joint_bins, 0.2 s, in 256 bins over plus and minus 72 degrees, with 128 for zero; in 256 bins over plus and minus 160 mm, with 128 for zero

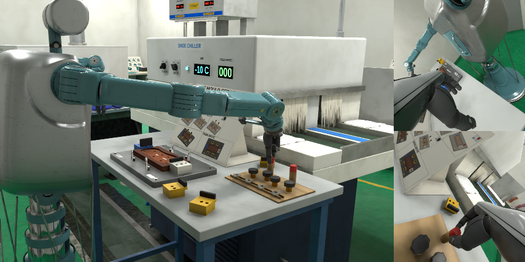R joints 90 47 -88 47 111 -52 -40, 652 -410 68, 0 0 -100, 87 50 0, 9, tips 15 31 125, 15 65 126, 6 43 74. L joints 94 90 -82 122 127 -80 -71, 315 321 153, 0 0 -100, 18 98 0, 68, tips 15 -5 125, 21 -88 125, 4 -88 125. Torso joints 291. Base. Camera -230 -1279 442, 54 81 -23, 83 -55 1

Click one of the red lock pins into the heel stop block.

128 128 128 128 128 128 128 16 128 128 127 128 129 127 128 128 128 128 128 128 128 128 128 128 181 128 128 128 128 128 128 128 128 128 128 128 128 128
